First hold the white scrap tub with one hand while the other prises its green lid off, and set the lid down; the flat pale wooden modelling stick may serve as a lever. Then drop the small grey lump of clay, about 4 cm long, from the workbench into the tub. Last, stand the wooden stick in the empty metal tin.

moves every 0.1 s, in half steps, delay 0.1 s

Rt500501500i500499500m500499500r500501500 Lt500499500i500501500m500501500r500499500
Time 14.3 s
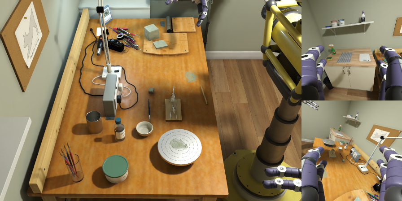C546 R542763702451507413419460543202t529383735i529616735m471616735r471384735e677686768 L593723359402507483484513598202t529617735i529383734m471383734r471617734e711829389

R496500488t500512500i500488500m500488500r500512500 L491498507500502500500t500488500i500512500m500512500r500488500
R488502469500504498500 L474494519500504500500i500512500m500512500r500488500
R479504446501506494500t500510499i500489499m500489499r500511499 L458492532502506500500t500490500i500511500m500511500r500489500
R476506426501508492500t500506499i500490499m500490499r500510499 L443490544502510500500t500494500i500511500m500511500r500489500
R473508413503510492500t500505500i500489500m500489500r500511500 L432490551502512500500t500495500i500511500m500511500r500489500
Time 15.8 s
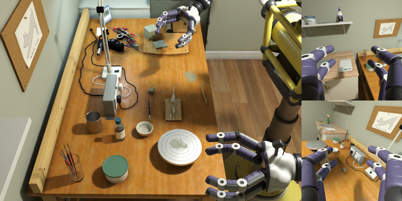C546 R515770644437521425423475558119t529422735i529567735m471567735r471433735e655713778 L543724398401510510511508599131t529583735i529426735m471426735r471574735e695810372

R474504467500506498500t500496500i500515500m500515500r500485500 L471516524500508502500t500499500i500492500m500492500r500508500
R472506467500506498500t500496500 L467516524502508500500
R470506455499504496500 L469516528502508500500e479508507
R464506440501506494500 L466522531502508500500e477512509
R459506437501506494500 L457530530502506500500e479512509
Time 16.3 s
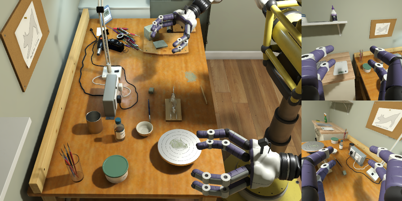C546 R509772635435524428424477561134t529420735i529580735m471580735r471421735e645730780 L535728405402510517518507598134t529580735i529420735m471420735r471580735e690811373

R464502438501508496500 L458530534502508502500
R466506428501508496500 L451540541502510502500
R466508410501508494500e384564460 L441554546502510500500
R467508399501510492500e374580450 L438564548502510500500
R477508398501510492500e373578436 L442568548502512502500
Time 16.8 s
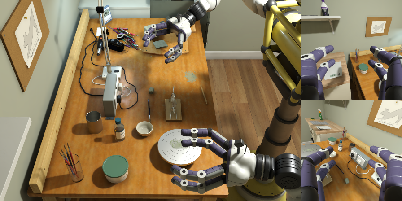C546 R498774614432529433427481565135t529420735i529580735m471580735r471420735e619746774 L521740416404510524525505597135t529580735i529420735m471420735r471580735e683815376

R487504397501510494500e375570425 L447568545502512502500
R492508394501510492500e378564417 L449574541502510500500
R499508397499510492500e385556408 L453574538502508500500
R509506400499510492500e392552401 L456576538504508499500
R519508399501510492500e395550393 L456578536504508499500
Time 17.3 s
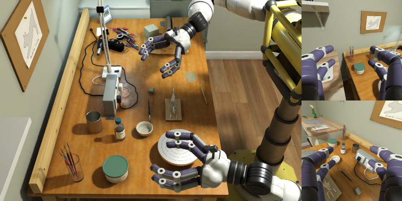C546 R495776586429536440432486572135t529420735i529580735m471580735r471420735e585764753 L506759429406510533534504594135t529580735i529420735m471420735r471580735e677823383

R527510400503510490500e400546384 L454580534502508500500
R528510402503510490500e405536375 L456578536502508500500
R513508399501512490500e410526366 L458578536502508500500
R497514398501512490500e420522363 L456580536502508500500
R486514395503510490500e430516362 L454582536502508500500
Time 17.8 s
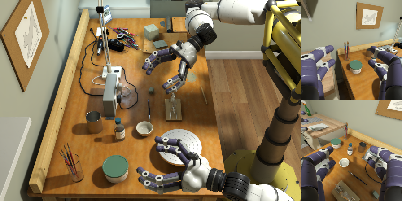C546 R500779560426543448439491579135t529420735i529580735m471580735r471420735e558775720 L494780440409509541541502591135t529580735i529420735m471420735r471580735e672830391

R486514391503510490500e437510357 L453588540502508498500
R484512389501510490500e449506355 L454590534502508498500
R483512387501512490500e457500356 L458594532502506500500
R484514389501512490500e468498359 L465592527502504500500
R486512391501510490500e479498366 L472586520500502498500
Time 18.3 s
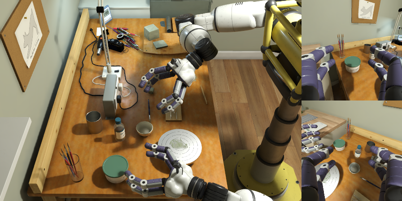C546 R496784530426552457447495585135t529420735i529580735m471580735r471420735e542777681 L481804450413508548548500588135t529580735i529420735m471420735r471580735e666837400

R486512389501510490500e487496367 L480574515
R485512387501510490500e495494366 L487562508500500498500
R488514391501510492500e502490373 L494546503
R486518391499510492500e508490378 L496534502
R473526397499508494500e514494391 L496518499
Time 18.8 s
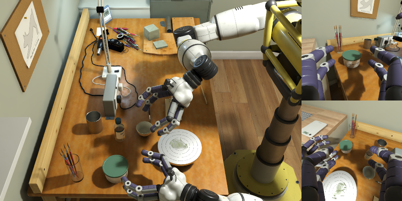C546 R492788500428561467457498590135t529420735i529580735m471580735r471420735e539775643 L477821453413508549550500587135t529580735i529420735m471420735r471580735e665842407

R460536406499506494500e517500411
R448548428498502496500e516508439
R443554447496500501500e513514464
R445550467
R455540480
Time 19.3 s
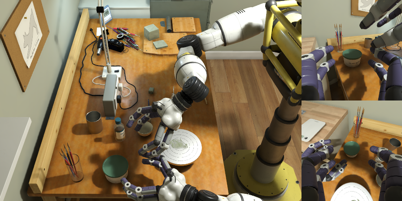C546 R480799480429565473463498593135t529420735i529580735m471580735r471420735e543773618 L477822453413509549549500587135t529580735i529420735m471420735r471580735e665842408

R464530490
R473522493
R484514498
R492506501498498500500
R498502502
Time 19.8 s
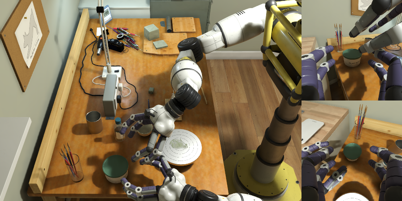C546 R473805477429564471462499592135t529420735i529580735m471580735r471420735e545776616 L477822453413509549549500587135t529580735i529420735m471420735r471580735e665842408

hold
hold
hold
R498502502
hold
hold
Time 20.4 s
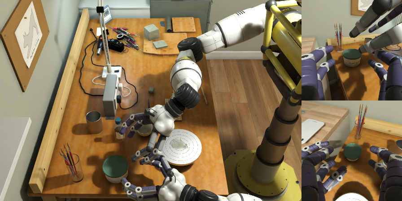C546 R473806477429564470461500592135t529420735i529580735m471580735r471420735e545777616 L477822453413509549549500587135t529580735i529420735m471420735r471580735e665842408

hold
R494504499 L491510507500500498500
R487510496 L478524515498500496500
R483518494e501500496 L467534522498500496500
R481522494e501500496 L457540526498498496500
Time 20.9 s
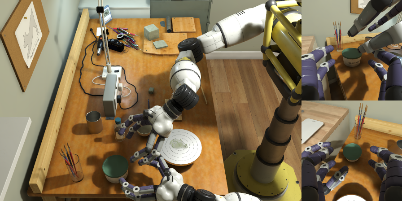C546 R471807476429564471461500592135t529420735i529580735m471580735r471420735e545777616 L474826455414511549549500587135t529580735i529420735m471420735r471580735e662842409

R477522493e503504492 L446540533498498496500
R475524491e503506494 L440538536498500496500
R475526491e503506494 L444528533
R477522493 L453518528
R483516494 L464512519
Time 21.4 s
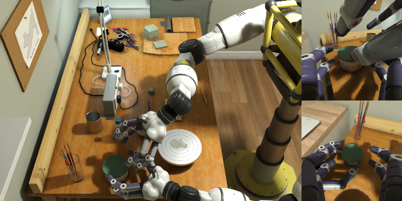C546 R464814474430565471462500592135t529420735i529580735m471580735r471420735e546777613 L459835464414513550550500586135t529580735i529420735m471420735r471580735e649843418

R487514496 L472510514
R490512497 L479508511
R492508497 L485504510500498498500
L491502505
hold
